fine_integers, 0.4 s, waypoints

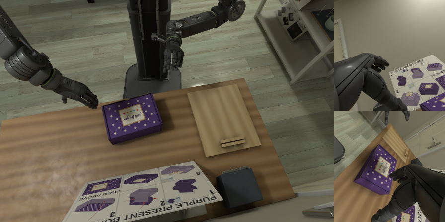R 524 -193 1003, 18 -10 -98, -7 99 -11, 81, tips 12 -10 103, 17 89 104, 3 90 106, -10 90 102, -24 88 86. L 374 99 992, 88 -18 -44, -47 -19 -86, 81, tips 12 11 103, 18 -89 104, 3 -90 105, -11 -90 102, -24 -87 86. Base. Camera 839 91 1636, -41 1 -91, -2 100 2
52362,-19286,100308,-1231,29596,-1611,8060,1221,-1047,10282,1731,8887,10429,335,8995,10563,-1041,9016,10199,-2354,8799,8557,37434,9853,99240,-16802,15471,-12138,8060,1230,1082,10282,1810,-8860,10388,337,-8975,10499,-1069,-8986,10210,-2359,-8671,8643,0,0,0

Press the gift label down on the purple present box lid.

done
